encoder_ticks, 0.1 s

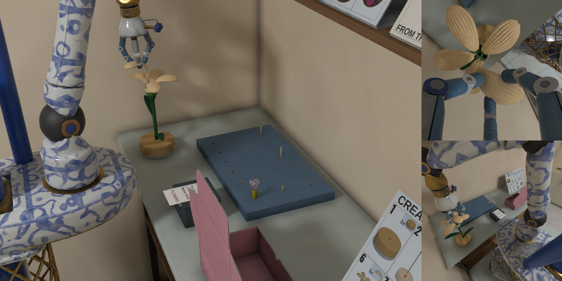R joints -16 15 43 98 -13 71 -135, 332 330 341, 4 -1 -100, -95 -30 -4, 31, tips 0 -20 145, 22 10 146, -23 10 146. Torso joints 583. Base. Camera 23 -1288 958, 27 83 -49, 94 -34 -4
1863,2221,2533,3159,1896,2851,510,31,0,-20,145,22,10,146,-23,10,146,583,0,0,2048

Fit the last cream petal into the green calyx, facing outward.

1861,2231,2530,3186,1889,2815,521,16,0,-20,144,15,9,144,-15,9,143,583,0,0,2048
